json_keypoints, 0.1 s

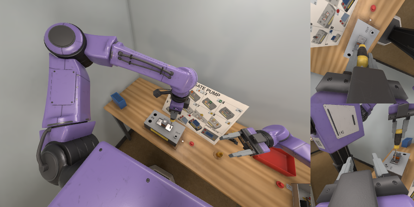R 348 -175 260, -60 80 -5, 80 60 0, 56. L 396 70 258, 1 0 -100, -99 -15 -1, 28. Base. Camera 116 32 689, 54 27 -80, 45 -89 0
{"right": {"points": [419.4, -271.3, 266.6, 317.5, -197.8, 260.0, 378.1, -152.6, 260.0]}, "left": {"points": [394.8, 70.1, 377.6, 371.7, 66.2, 257.4, 419.6, 73.4, 257.7]}, "base": [0.0, 0.0, 0.000]}

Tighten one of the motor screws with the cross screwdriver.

{"right": {"points": [419.5, -270.7, 266.6, 317.5, -197.3, 260.0, 378.1, -152.1, 259.9]}, "left": {"points": [393.4, 71.6, 374.4, 384.8, 74.8, 254.4, 403.2, 67.2, 254.5]}, "base": [-0.1, 0.0, 0.000]}
